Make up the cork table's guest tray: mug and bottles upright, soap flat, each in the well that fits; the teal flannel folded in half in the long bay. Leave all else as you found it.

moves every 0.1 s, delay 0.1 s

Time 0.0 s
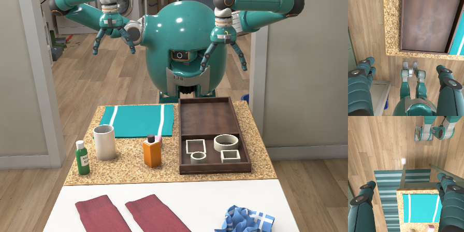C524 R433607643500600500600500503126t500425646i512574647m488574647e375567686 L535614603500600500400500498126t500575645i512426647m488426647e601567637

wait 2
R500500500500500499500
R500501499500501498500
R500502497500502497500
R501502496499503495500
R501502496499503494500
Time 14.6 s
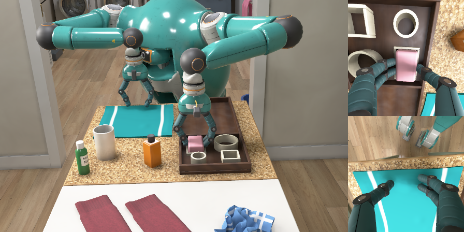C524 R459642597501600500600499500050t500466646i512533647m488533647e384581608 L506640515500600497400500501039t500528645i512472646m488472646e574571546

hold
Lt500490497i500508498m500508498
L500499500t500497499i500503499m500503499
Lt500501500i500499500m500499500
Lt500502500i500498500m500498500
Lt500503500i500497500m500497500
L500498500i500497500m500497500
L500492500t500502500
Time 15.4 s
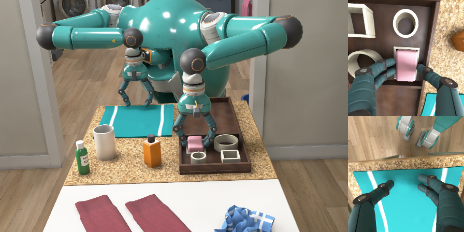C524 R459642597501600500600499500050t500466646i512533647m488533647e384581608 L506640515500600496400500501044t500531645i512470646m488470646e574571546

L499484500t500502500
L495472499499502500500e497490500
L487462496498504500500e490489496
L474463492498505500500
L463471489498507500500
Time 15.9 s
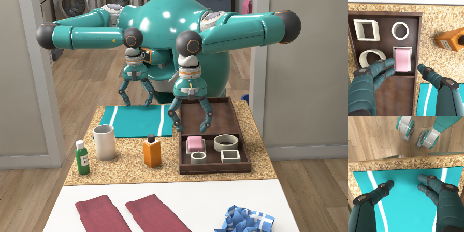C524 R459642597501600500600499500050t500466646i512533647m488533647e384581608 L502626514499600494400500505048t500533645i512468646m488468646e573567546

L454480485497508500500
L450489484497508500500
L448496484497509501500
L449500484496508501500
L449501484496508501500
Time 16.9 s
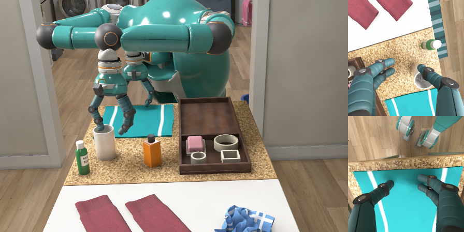C524 R459642597501600500600499500050t500466646i512533647m488533647e384581608 L447619498494599484406500535048t500533645i512468646m488468646e522570534

L461501487497507501500
L469501490498505501500
L480501493498503501500
L488502496
L495501498499501501500
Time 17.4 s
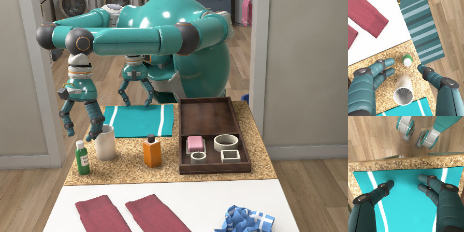C524 R459642597501600500600499500050t500466646i512533647m488533647e384581608 L430619492491598481410500544048t500533645i512468646m488468646e501571540

hold
L500500499
hold
hold
hold
hold
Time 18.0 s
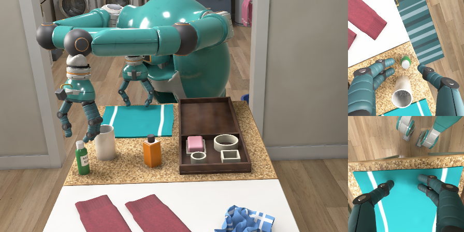C524 R459642597501600500600499500050t500466646i512533647m488533647e384581608 L429619492490598481410500544048t500533645i512468646m488468646e499572540

L500504500t500495500i500505500m500505500
L500510500
L500518500500500499500t500495500
L500523500t500495500i500505500m500504500
L500523500t500495500i500505500m500504500
L500520500t500495500m500504500
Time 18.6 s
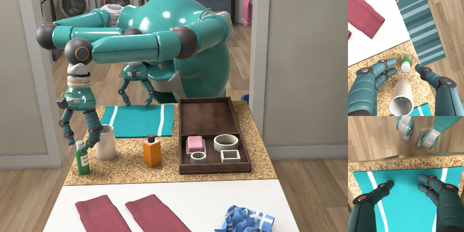C524 R459642597501600500600499500050t500466646i512533647m488533647e384581608 L429626492491598481410500544037t500528645i512473646m488473646e499575540

L500515500t500495500i500504500m500504500
L500508500t500495500i500504500m500504500
L500504500t500495500i500504500m500504500
Lt500501500i500499500m500504500
Lt500498499i500502500m500501500
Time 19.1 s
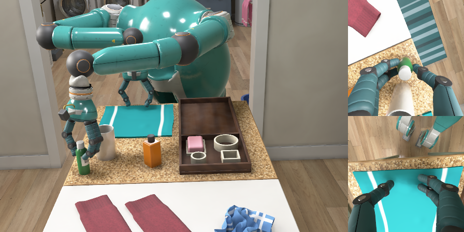C524 R459642597501600500600499500050t500466646i512533647m488533647e384581608 L429633492491598481410500544025t500521646i512479647m488479646e500578539

Lt500492497i500505498m500504498
Lt500488496i500509498m500507498
Lt500491497i500506498m500506498
Li500507498
Lt500492497
L500499500t500491497m500507498
L500493500
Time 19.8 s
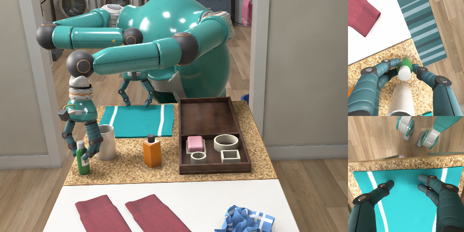C524 R459642597501600500600499500050t500466646i512533647m488533647e384581608 L429633492491598481410500544023t500520645i512480646m488479646e500578539

L500483500
L503469500i500508498
L508459500t500490497
L518455501m500508498
L528459502t500488496i500509497m500509497
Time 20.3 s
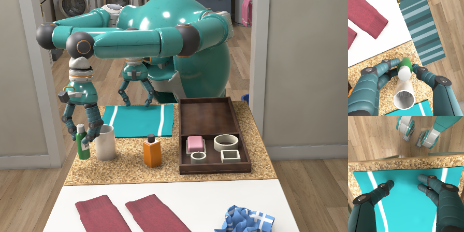C524 R459642597501600500600499500050t500466646i512533647m488533647e384581608 L431619492491598481410500544023t500519645i512480646m488479646e501572539

L539469502
L547480503i500510497
L551490504
L552496504
L553499503
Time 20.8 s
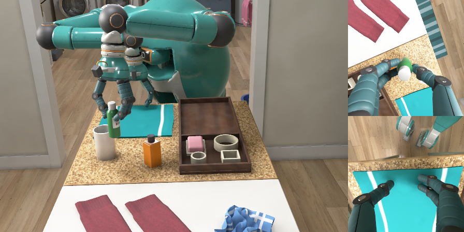C524 R459642597501600500600499500050t500466646i512533647m488533647e384581608 L455606493491598480410500544022t500519645i512480646m488480646e524565535

L553500503
L553501504
L552503504
L551507503
L550511503
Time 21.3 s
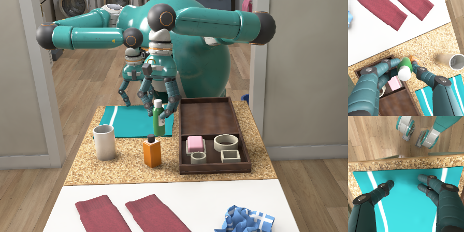C524 R459642597501600500600499500050t500466646i512533647m488533647e384581608 L484607494491598480410500544022t500519645i512480646m488480646e553565538

L547516503
L541521503
L529525502
L518526501
L509520500
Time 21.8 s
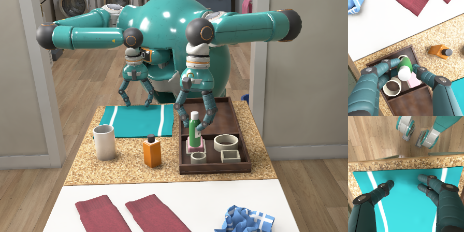C524 R459642597501600500600499500050t500466646i512533647m488533647e384581608 L506618496491598481410500544022t500519645i512480646m488480646e573566547

L503513500
L501506500
hold
hold
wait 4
L499501500
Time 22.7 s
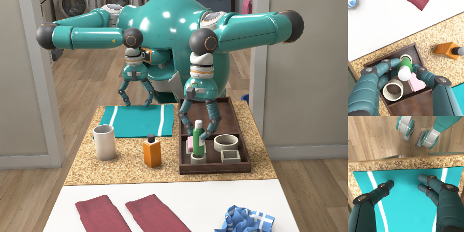C524 R459642597501600500600499500050t500466646i512533647m488533647e384581608 L507623496491598481410500544022t500519645i512480646m488480646e575567548

L498503500
L498505499500500499500
L499505499
L500505500
L500506500
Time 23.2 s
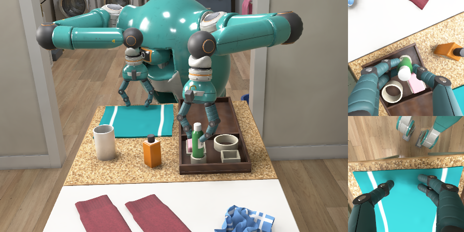C524 R459642597501600500600499500050t500466646i512533647m488533647e384581608 L506625495492598481410501544022t500519645i512480646m488480646e574568547

L500506500e501499501
L500506500e500496501
L500505500e500499500
R500500500 L500505500
L500505500
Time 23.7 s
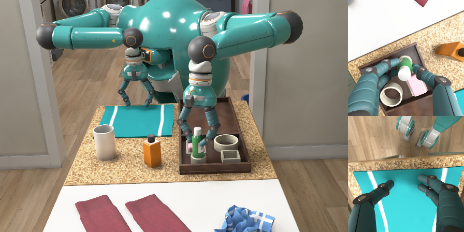C524 R459642597501600500600499500050t500466646i512533647m488533647e384581608 L506628495492598481410501544022t500519645i512480646m488480646e574568547

L500506500
L500505501
L500503501
L500501500
hold
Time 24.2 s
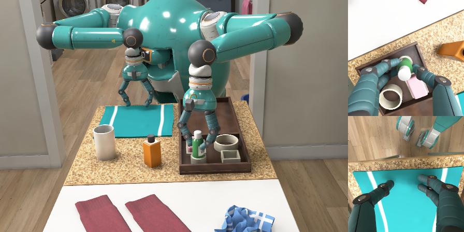C524 R459642597501600500600499500050t500466646i512533647m488533647e384581608 L506631495492598481410501544022t500519645i512480646m488480646e574569547

hold
Lt500491497i500508498m500508498
L500499500t500496499i500503499m500503499
Lt500501500i500499500m500499500
L500498500t500502500i500498500m500498500
L500494500t500503500i500497500m500497500
L500487500t500504500i500496500m500496500
L499476500t500512500i500489500m500489500
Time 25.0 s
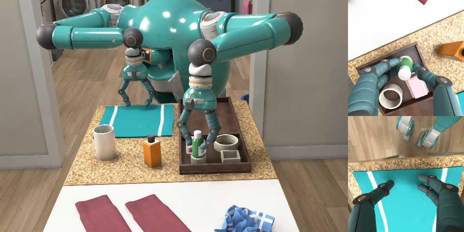C524 R459642597501600500600499500050t500466646i512533647m488533647e384581608 L506630495491598481410501544027t500522645i512477647m488477646e574568547

L495466501501502500500t500514500i500487500m500487500
L483466502503507498500m500490500
L469473503506513497500t500506500
L458484503507515496500
L454495504506515496500
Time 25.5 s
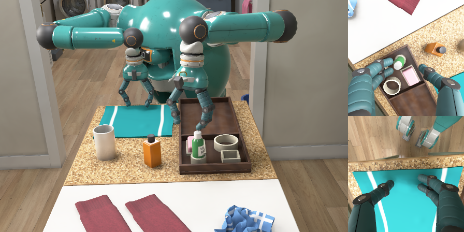C524 R459642597501600500600499500050t500466646i512533647m488533647e384581608 L499614496492599486416501554055t500536645i512464647m488465646e567566543

L456503504505514496500e454502483
L461508503505513496500
L472514503504511496500
L482518502503508497500
L491515501501505499500
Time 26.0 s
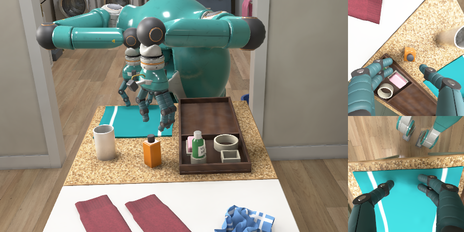C524 R459642597501600500600499500050t500466646i512533647m488533647e384581608 L478616499498600498432500573056t500537646i512464647m488464646e544569535

L497510500500502500500
L500505500
L500502500500500500500
hold
hold
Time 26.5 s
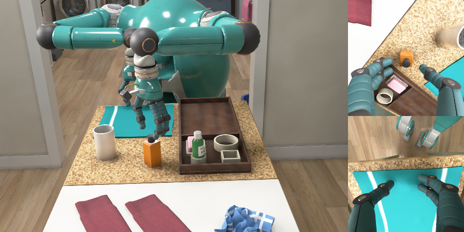C524 R459642597501600500600499500050t500466646i512533647m488533647e384581608 L475621499499600499435500576056t500537646i512464647m488464646e542571534

hold
L500506500t500495500i500505500m500505500
L500514500
L501522500501500500500t500495500i500505500
L501525500t500495500i500505500m500505500
L500520500t500495500i500505500
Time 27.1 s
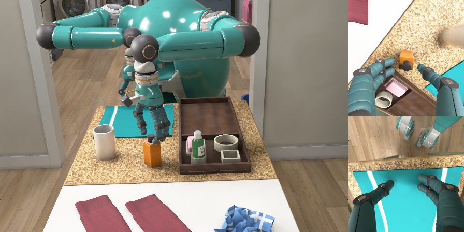C524 R459642597501600500600499500050t500466646i512533647m488533647e384581608 L476627499499600500435500576048t500533646i512468647m488468646e542573534

L500514500t500495500i500505500m500504500
Lt500495500i500505500m500504500
L500502500t500495500i500505500m500504500
Lt500500499i500505500m500504500
Lt500501500i500501500m500504500
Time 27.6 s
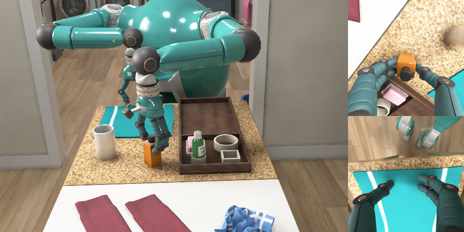C524 R459642597501600500600499500050t500466646i512533647m488533647e384581608 L476633499499600500435500576035t500526646i512475647m488474646e543576534

Lm500504500
Li500499500m500504500
Lt500496499i500503499m500501500
Lt500491497i500507498m500505498
L500499500t500486495i500511497m500508497
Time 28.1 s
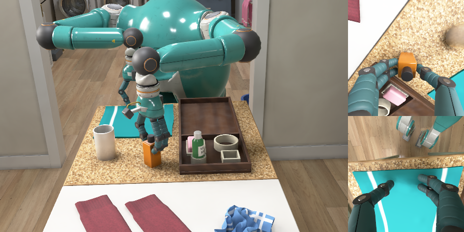C524 R459642597501600500600499500050t500466646i512533647m488533647e384581608 L476633499499600500435500576034t500528646i512476647m488477647e543576534

L500493500t500487496m500509497
L500484500
L501471500
L504461500500498500500
L510455499500492500500
